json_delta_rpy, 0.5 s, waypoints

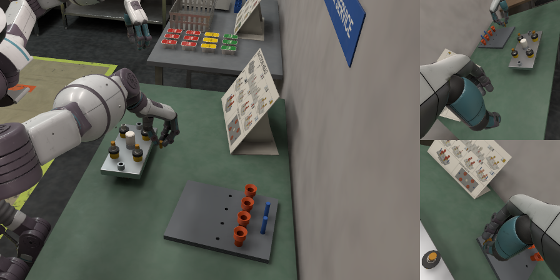R 656 78 203, 1 0 -100, 88 48 1, 3, tips 21 46 153, 34 68 155, 9 70 154. L 452 578 303, 0 0 -100, -71 71 0, 50, tips 21 -23 153, 30 -93 155, 6 -94 154. Base. Camera 888 -952 981, -6 81 -59, 99 12 6

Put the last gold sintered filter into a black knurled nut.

{"right": {"position": {"x": -140.8, "y": 138.8, "z": -2.1}, "rotation": {"roll": 0.0, "pitch": 0.3, "yaw": -18.7}, "grip": 0.00, "thumb": {"thumb_x": 1.0, "thumb_y": 10.7, "thumb_z": -2.9}, "index": {"index_x": -1.1, "index_y": -6.2, "index_z": -2.2}, "middle": {"middle_x": 0.0, "middle_y": -6.1, "middle_z": -2.0}}, "left": {"position": {"x": 0.4, "y": -0.1, "z": -0.2}, "rotation": {"roll": 0.0, "pitch": -0.1, "yaw": 0.0}, "grip": 0.41, "thumb": {"thumb_x": -0.1, "thumb_y": -0.1, "thumb_z": 0.0}, "index": {"index_x": 0.0, "index_y": 0.1, "index_z": 0.1}, "middle": {"middle_x": 0.0, "middle_y": -0.1, "middle_z": 0.0}}, "base": {"forward": 0.2, "left": -0.1, "turn_left": 0.0}}
